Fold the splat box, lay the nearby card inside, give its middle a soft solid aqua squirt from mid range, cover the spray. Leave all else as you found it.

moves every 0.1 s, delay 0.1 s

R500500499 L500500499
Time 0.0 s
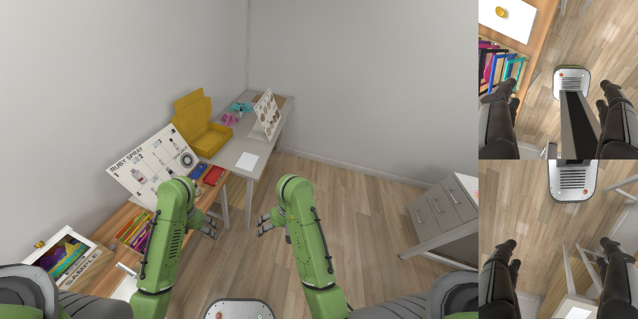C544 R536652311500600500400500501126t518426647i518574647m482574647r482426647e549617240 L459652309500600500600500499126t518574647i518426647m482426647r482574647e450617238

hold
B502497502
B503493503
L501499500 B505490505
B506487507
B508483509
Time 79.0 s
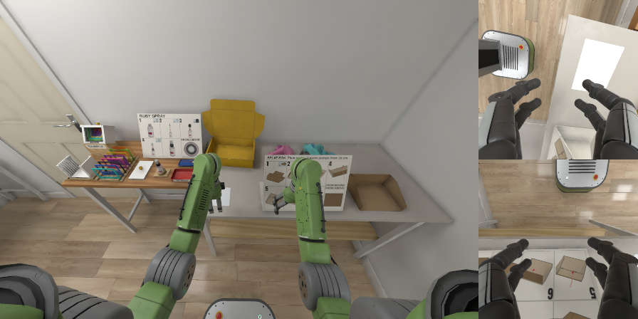C544 R556662338499600500400499500092t519446647i518554647m482554647r482445647e551625266 L474662347501600503487497599061t519544647i518466647m482466647r482535647e457622273

R518497507 L499506532499507500500t500488500i500504500m500505500r500495500
L498510528500507500500t500495500m500502500r500498500
L496513523501505500500t500492498i500516496m500516496r500483496
L495516519501504500500t500497500i500501500m500501500r500499500
L493521515t500494499i500506498m500506498r500494498
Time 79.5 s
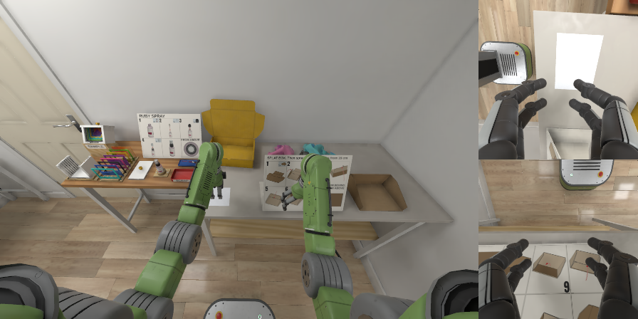C545 R564662342499600500400499500092t519446647i518554647m482554647r482445647e553624269 L473667364500600499501501600033t518529646i518480645m482479645r482520645e459618290

L493525512501501500500t500499501i500493502m500493502r500507502
L492528510m500495501r500505501
L492529508
L492528506
L493524505i500499500
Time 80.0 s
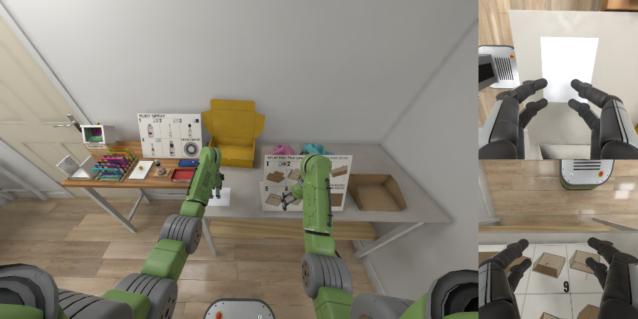C545 R564662342500600500400500500092t519446647i518554647m482554647r482445647e553624269 L469679370500600499503501600036t519527647i518474647m482474647r482526647e458621294

L495516504
L497509501
hold
L499501499
hold
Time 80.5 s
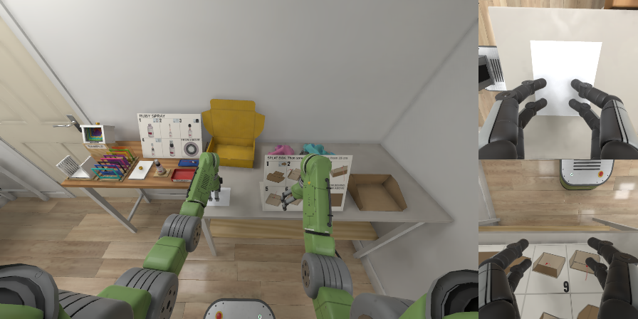C545 R564662342500600500400500500092t519446647i518554647m482554647r482445647e554624269 L467687372500600500502500600037t519527647i518474647m482474647r482526647e457622296

hold
L500499499
hold
R499499499
L499498498
hold
R499499499
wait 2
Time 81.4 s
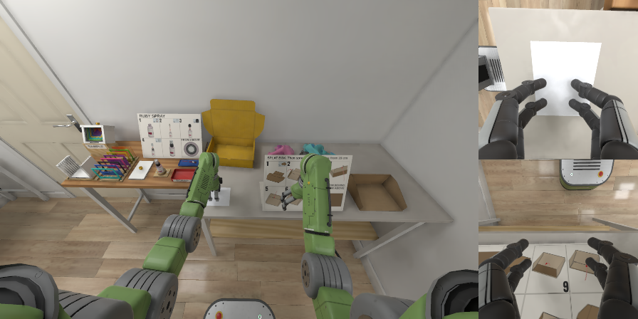C545 R564662342500600500400500500092t519446647i518554647m482554647r482445647e553624269 L467687372500600500502500600037t519527647i518474647m482474647r482526647e457623295

L500509498
L499518498
L499519497
L499513497
L500507487
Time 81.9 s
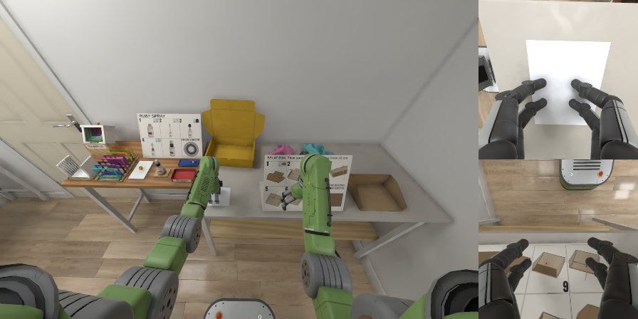C545 R564662342500600500400500500092t519446647i518554647m482554647r482445647e553624269 L467693372500600500502500600038t519527647i518473647m482473647r482526646e457624295

L499506474
L499506466
L499506464t500499500
L499506465i500498501r500498500
R499499499 L499506465i500497501m500497501r500497500
